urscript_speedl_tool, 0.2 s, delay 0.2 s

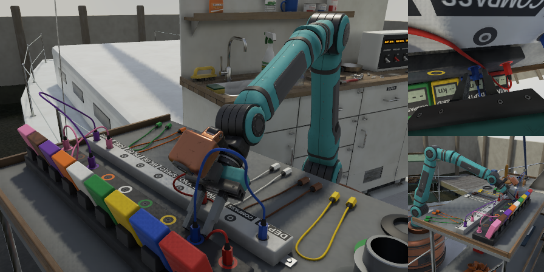R -11 378 507, -39 64 -67, 86 -1 -51, 28. Camera 436, 0 37 93, 100 0 0

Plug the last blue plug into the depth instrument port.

speedl(in_tool([-0.026, -0.001, -0.175, 0.00, 0.00, 0.00]), a=5)
rq_move(189)
